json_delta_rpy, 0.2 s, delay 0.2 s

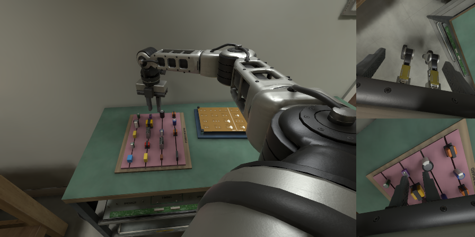R 514 -412 889, -1 0 -100, -88 -47 1, 27. L 388 113 1022, 0 0 -100, 0 -100 0, 110. Base. Head -50 40. Camera 95 -66 1275, 49 -59 -64, -77 -64 0

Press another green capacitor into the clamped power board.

{"right": {"position": {"x": 15.9, "y": 13.6, "z": -1.9}, "rotation": {"roll": 0.1, "pitch": 0.0, "yaw": 4.9}}}
